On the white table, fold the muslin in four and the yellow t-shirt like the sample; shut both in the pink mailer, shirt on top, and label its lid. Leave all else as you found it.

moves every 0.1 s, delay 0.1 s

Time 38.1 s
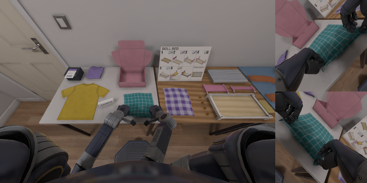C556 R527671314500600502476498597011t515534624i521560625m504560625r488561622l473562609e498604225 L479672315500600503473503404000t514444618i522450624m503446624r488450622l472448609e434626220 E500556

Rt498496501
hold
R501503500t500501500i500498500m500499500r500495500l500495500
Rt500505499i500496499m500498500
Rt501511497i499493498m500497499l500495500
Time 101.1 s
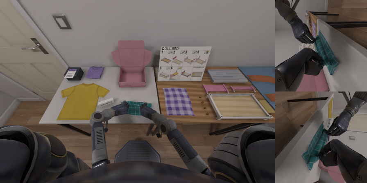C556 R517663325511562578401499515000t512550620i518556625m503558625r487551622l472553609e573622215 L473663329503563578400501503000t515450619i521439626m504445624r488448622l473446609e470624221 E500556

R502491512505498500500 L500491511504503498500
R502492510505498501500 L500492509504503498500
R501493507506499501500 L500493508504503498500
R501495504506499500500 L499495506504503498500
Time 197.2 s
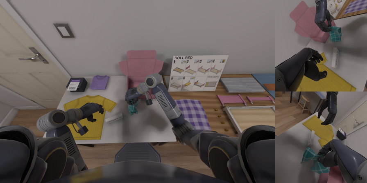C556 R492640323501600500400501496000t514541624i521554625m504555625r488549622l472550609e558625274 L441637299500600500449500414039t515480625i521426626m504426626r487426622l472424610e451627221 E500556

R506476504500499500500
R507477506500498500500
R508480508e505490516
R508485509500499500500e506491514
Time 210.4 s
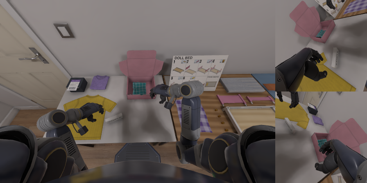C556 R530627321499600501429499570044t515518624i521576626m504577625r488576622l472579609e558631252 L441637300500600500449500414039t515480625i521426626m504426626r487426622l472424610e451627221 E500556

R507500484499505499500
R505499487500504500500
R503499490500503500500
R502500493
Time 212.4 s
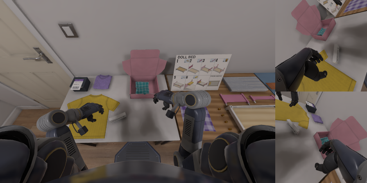C556 R533627312500600500436500576044t515518624i521576626m504577625r488576622l472579609e554631243 L440637299500600500449500414039t515480625i521426626m504426626r487425622l472424610e452627221 E500556

B486551501
B485557502
B483561502
B482563501
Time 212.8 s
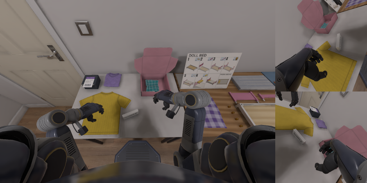C556 R533627313500600500435500576044t515518624i521576626m504577625r488576622l472579609e556631243 L440637299500600500449500414039t515480625i521426626m504426626r487425622l472424610e454627222 E500556

B482565501
B482566502
B483565502
B483561501
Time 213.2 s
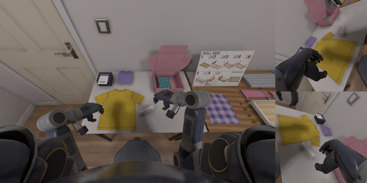C556 R533627313500600500436500576044t515518624i521576626m504577625r488576622l472579609e557631244 L441637300500600500449500414039t515480625i521426626m504426626r487425622l472424610e455627222 E500556

B484557501
B486552501
B488546501
B489539501
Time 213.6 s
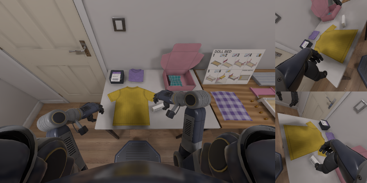C556 R534627313501600500435500576044t515518624i521576626m504577625r488576622l472579609e557631244 L441637300501600500449500414039t515480625i521426626m504426626r487425622l472424610e454627222 E500556

B492530501
R502500499 B494521501
B497511500
hold
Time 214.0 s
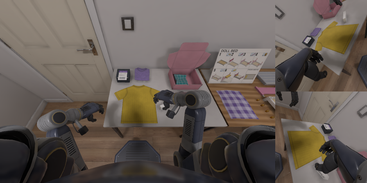C556 R534627313501600500435500576044t515518624i521576626m504577625r488576622l472579609e556631243 L441637300501600500449500414039t515480625i521426626m504426626r487426622l472424610e453627221 E500556

hold
hold
hold
hold
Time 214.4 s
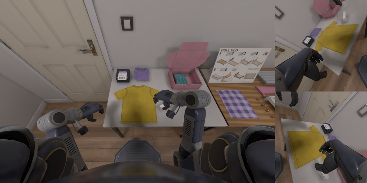C556 R533627313500600500436500576044t515518624i521576626m504577625r488576622l472579609e553631242 L440637300500600500449500414039t515480625i521426626m504426626r487425622l472424610e450627221 E500556

hold
hold
hold
R498500499500499500500 L501500502500501500500t500501500m500499500
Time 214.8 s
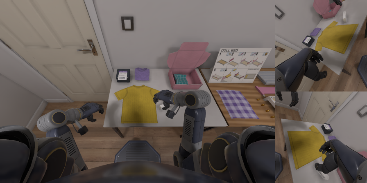C556 R533627313500600500435500576044t515518624i521576626m504577625r488576622l472579609e554631243 L441637300500600500449500414039t515480625i521426626m504426626r487425622l472424610e451627221 E500556

R495501498500498500500 L501500504500502500500
R491502497500497500500 L502500508500504500500
R486504496500495500500m500499500 L502501513500506500500i500499500r500499500l500499500
R482506496500493500500 L503502518501508500500
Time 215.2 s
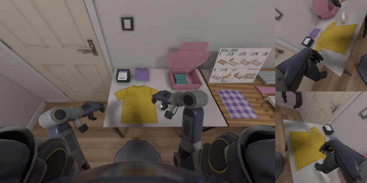C556 R530628312500600500433500574044t515518624i521576626m504577625r488576622l472579609e554631242 L441637303500600500445500416040t515481625i521426626m504425626r487425622l472424610e450628225 E500556

R479507495500492500500t500501500i500499500l500499500 L504503522501509499500
R476508495500491500500 L505504524500510499500
R475509495500490500500 L506504524500511500500t500501500
R475510495500490501500 L506505524501512500500
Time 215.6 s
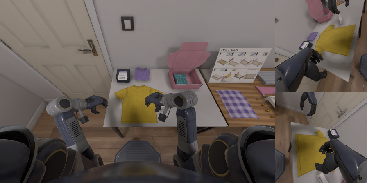C556 R520631310501600500424501565042t515518624i521576626m504576625r488576622l472578609e554631241 L443639313501600500434501425041t515481625i521425626m504425626r487425622l472423610e450631238 E500556

R476510494500491501500i500499500r500499500 L506506524501512500500
R476510494501491500500 L505506524501511500500
R476511495501490500500 L505506524501511499500i500499500m500499500r500499500l500499500
R477512496500490501500m500499500 L506507524501511499500
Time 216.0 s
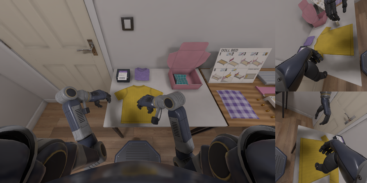C556 R510636308501600500415500553042t515518624i521575626m504576625r488576622l472578609e554631240 L446642324501600500421501438041t515481625i521425626m504425626r487425622l472423610e450631251 E500556

R477512496500490501500m499500500l500499500 L506508523501511500500
R478512496500491500500m500499500 L506508523501511500500
R478512496500491500500 L506508523501511500500t500501500m500499500
R478513496500490501500 L506509522501511500500
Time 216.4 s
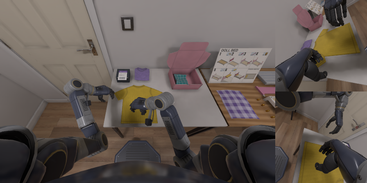C556 R500642307501600500408501540041t515518624i521575626m504575625r488576622l472577609e555631242 L448646334502600501412502453042t515482625i521424626m504424626r487424622l472422610e450629262 E500556

R478513496500490501500i500499500r500499500 L506509522501511499500
R478513496500491500500t500501500 L506509522501511499500
R477514496501491500500 L506509523501511500500
R476514496501491500500 L507510525501511500500
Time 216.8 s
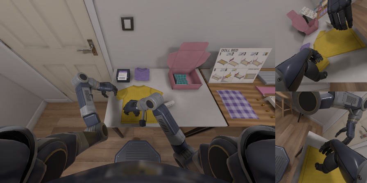C556 R490648306501600500403501526040t515519624i521574626m504574625r488575622l472577609e556631247 L451650345504600501405504468043t515482625i521424626m504424626r487424622l472422610e449626272 E500556

R475514496500491500500i500501500 L509511526500512499500
R475516497500491500500 L508512525500512499500
R477517498500491500500 L507513523501512500500
R482518497500491500500 L506515519501512500500
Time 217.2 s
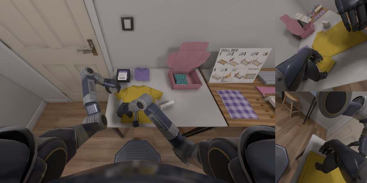C556 R478655304501600500401501512040t515519624i521574626m504574625r488575622l472577609e556630254 L454656356505600500401505486043t515482625i521424626m504424626r487424622l472422610e447620284 E500556

R488519497500491500500 L505516513501511499500
R494520498500494500500 L503518506501508499500
R498520499 L502519500501504500500
R500518498 L501517499
